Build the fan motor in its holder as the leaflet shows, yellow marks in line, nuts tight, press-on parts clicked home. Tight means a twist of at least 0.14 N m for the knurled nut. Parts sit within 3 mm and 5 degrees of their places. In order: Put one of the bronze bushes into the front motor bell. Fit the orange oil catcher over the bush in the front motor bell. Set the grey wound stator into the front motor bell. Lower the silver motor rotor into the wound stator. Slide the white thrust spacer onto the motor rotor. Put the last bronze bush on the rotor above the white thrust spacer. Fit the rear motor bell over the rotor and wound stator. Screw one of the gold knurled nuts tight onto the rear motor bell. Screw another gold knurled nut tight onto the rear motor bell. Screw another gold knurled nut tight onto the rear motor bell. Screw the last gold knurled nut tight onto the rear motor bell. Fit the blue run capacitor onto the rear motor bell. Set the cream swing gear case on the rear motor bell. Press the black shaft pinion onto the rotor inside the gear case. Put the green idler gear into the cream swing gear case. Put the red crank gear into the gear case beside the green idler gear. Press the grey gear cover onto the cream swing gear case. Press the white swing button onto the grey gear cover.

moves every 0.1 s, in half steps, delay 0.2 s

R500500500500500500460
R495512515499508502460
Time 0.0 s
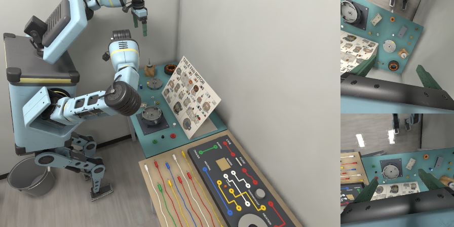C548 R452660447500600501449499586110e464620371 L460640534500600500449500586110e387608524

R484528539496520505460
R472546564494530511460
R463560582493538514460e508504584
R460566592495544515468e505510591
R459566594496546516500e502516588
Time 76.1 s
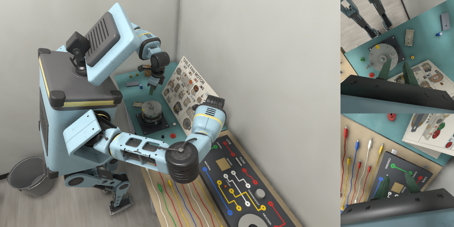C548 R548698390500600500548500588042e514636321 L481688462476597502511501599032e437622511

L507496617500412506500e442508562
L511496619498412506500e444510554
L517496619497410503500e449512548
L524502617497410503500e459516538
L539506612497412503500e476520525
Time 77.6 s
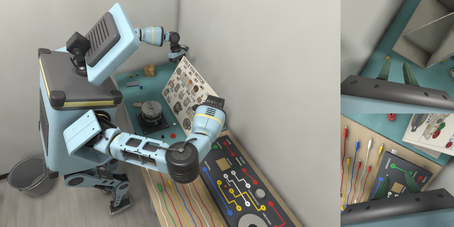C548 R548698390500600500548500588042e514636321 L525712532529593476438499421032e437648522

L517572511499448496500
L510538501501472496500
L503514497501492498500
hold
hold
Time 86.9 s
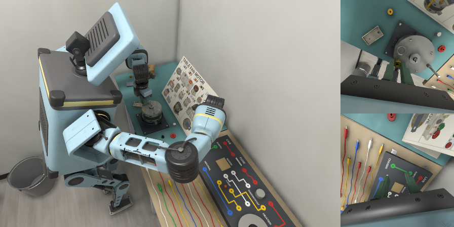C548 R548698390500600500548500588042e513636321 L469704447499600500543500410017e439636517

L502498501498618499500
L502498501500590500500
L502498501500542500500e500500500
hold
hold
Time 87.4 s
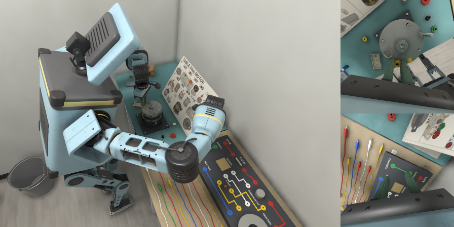C548 R548698390500600500548500588042e514636321 L469704447499600500460500408017e439640518

hold
L502498501501500498510
L502498501501500498508
hold
hold
L498500499500474500500
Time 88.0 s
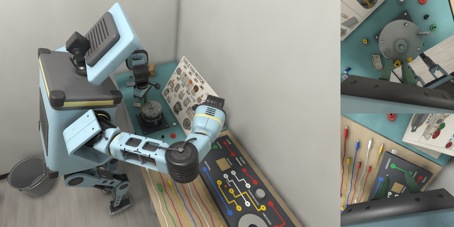C548 R548698390500600500548500588042e514636321 L469703447500600500459500409025e439639517

L498500499499430502500
L500502500497400501500e497484497
L500502500500394500500
L500498500500392500500
L498500499500392500500e498488499
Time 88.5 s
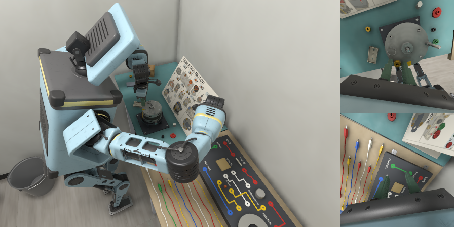C548 R548698390500600500548500588042e513636321 L469704447500600500514500401025e438636517

L500500500500390500500e498478495
L501500498500390500500
L500498500500390500500
L500500500499392502500e498480495
L500500500499390502500
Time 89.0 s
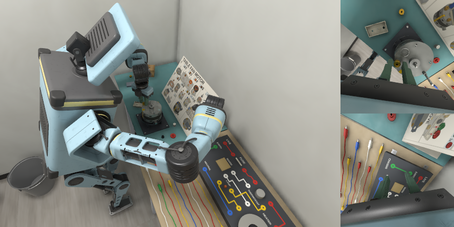C548 R548698390500600500548500588042e514636321 L469703447500600500592500461025e438632516

L500500500500392500500
L500500500500390500500e496478492
L500500500500392500500
L500500500500392500500e497478490
L500500500499392502500e495474490
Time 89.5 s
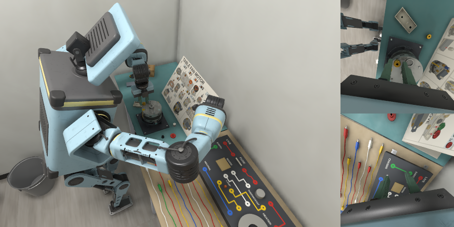C548 R548698390500600500548500588042e514636321 L469703447500600500580500560025e437626514

L500500500500390500500
L500500500500390500500
L500500500500390500500e495470485
L500500500500392500500
L501498498500392500500
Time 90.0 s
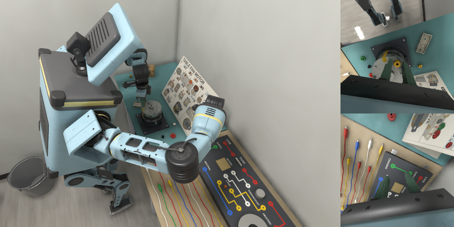C548 R548698390500600500548500588042e514636321 L469704447500600500489500599025e436619510

L498502499498392499500e493472483
L500500500500390500500
L500498500500390500500e492466476
L500500500500416500474
L500500500500460500500
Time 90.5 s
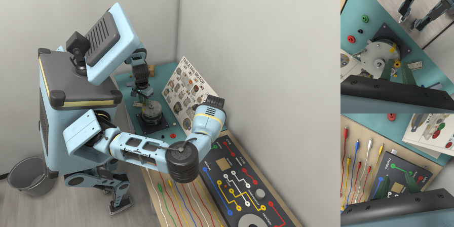C548 R548698390500600500548500588042e514636321 L469703447500600500409500541025e434611505

L500500500
hold
L500500500500528500500
L500500500500574500500e504520518
L500500500498606499500
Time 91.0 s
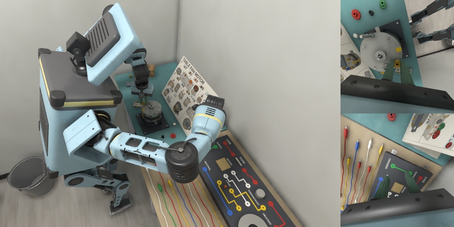C548 R548698390500600500548500588042e514636321 L469704447500600500401500517018e434610504

L500500500500618500500e506532525
L500500500500618500500
L502500501500618500500e505532521
L502500501500616500500
L502500501500618500500e505530517
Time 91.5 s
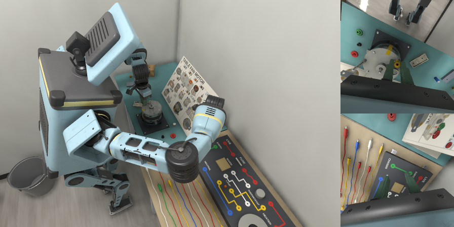C548 R548698390500600500548500588042e514636321 L469704447500600500462500593018e436619510

L502500501500618500500
L502500501500618500500e503520510
L503500499498616499500
L503498499500618500500
L503498499500620500500e503522510
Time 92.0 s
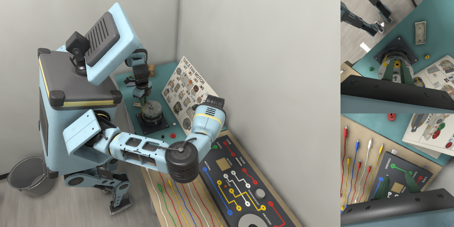C548 R548698390500600500548500588042e514636321 L469704447500600500567500575018e437627514

L501498498498618499500
L501498498498618499500e502520507
L501498498498618499500
L501498498501616498500e502518505
L500498500501616498500e501512504
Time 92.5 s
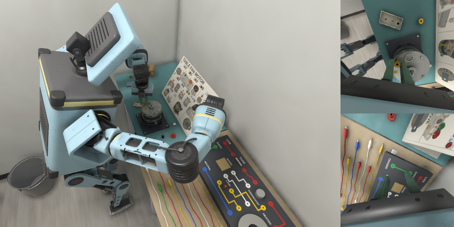C548 R548698390500600500548500588042e514636321 L469704447499600500596501472018e438633516

L500498500498618499500
L500498500498618499500e500518506
L500498500500618500500
L500498500501618498500e501512503
L500498500501618498500
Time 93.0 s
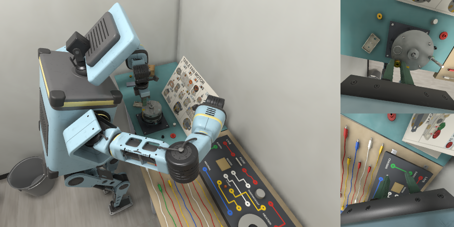C548 R548698390500600500548500588042e514636321 L469704447500600500517500401018e439638517

L500498500500618500500e501512503
L500498500500592500500
L500498500500544500500
hold
hold
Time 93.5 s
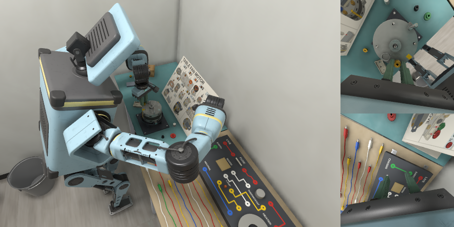C548 R548698390500600500548500588042e514636321 L469704447500600500429500430018e439641518

hold
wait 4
L499496502500500500510
L500496500500500500508
L500498500
hold
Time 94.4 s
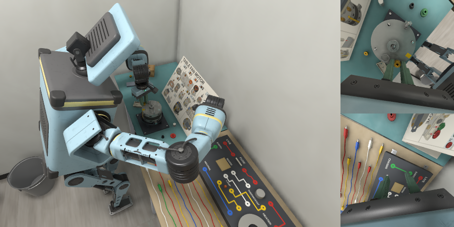C548 R548698390500600500548500588042e514636321 L469704447500600500428500431026e439641518

L500502500500472500500
L500500500500426500500e498488499
L500500500500394500500
L500500500500384500500e499486497
L500500500499382502500
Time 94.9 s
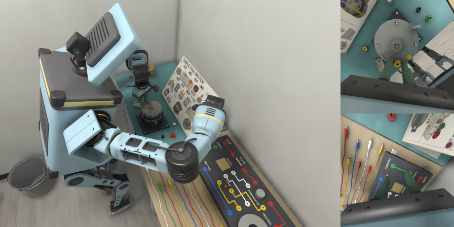C548 R548698390500600500548500588042e514636321 L469703447500600500458500409026e439639518

L500500500499384502500e497480497
L500500500500384500500
L500500500500382500500
L498502499500382500500e497480497
L500500500500382500500
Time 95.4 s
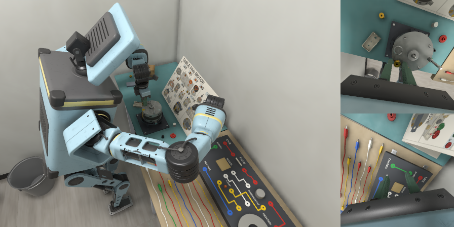C548 R548698390500600500548500588042e514636321 L469704447500600500562500422026e438635517

L500500500500384500500e498480493
L500500500499382502500
L500500500499382502500e496478492
L500500500500382500500
L500498500500384500500e495472490
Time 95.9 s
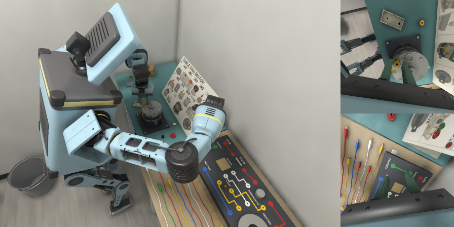C548 R548698390500600500548500588042e514636321 L469704447500600500597500523026e438629515

L498500499500384500500
L500500500500382500500
L500500500500382500500e496474488
L500500500500380500500
L500500500499382502500e495470485
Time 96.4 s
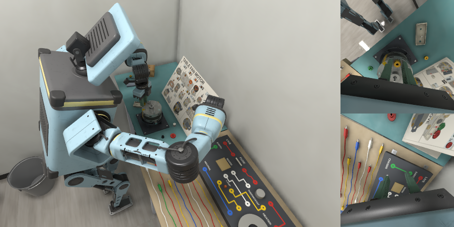C548 R548698390500600500548500588042e514636321 L469704447500600500523500597026e437622512

L500500500497382501500
L500500500500384500500e492464480
L498500499500384500500
L501498498500384500500
L500500500500410500474
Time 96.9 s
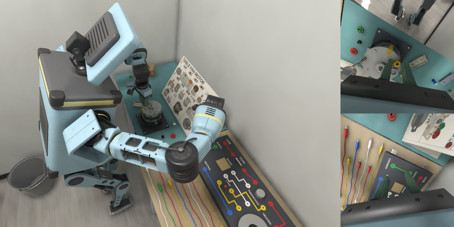C548 R548698390500600500548500588042e514636321 L469704447500600500422500563026e435613507

L500500500500456500500
hold
hold
L500500500500528500500e501504503
L500500500500576500500
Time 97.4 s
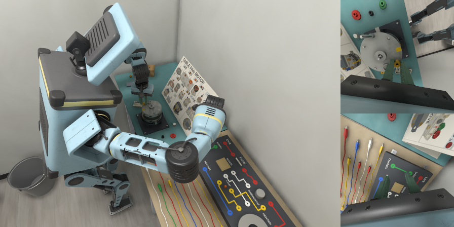C548 R548698390500600500548500588042e514636321 L469703447500600500401500514018e434611505

L500500500500608500500e507532522
L500500500500616500500
L500500500500618500500e505532521
L500500500500616500500
L500500500500616500500e505528517
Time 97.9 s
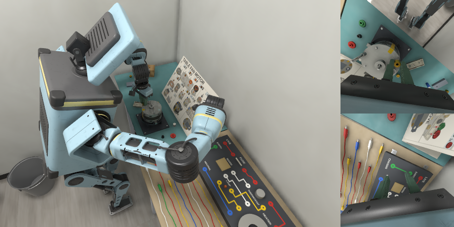C548 R548698390500600500548500588042e514636321 L469704447500600500444500583018e436618510

L502500501500618500500
L502500501500618500500e503526516
L502500501500618500500
L502500501500616500500e502522511
L500500500498616499500
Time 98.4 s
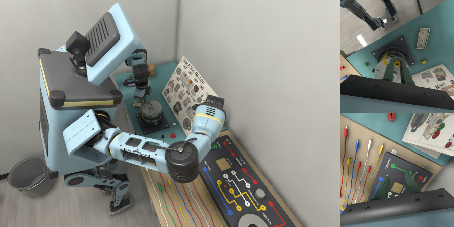C548 R548698390500600500548500588042e514636321 L469704447500600500550500587018e437626514

L500500500498618499500e503522510
L500500500500618500500
L500500500501618498500e502518505
L500500500501618498500
L500500500500620500500e502518505
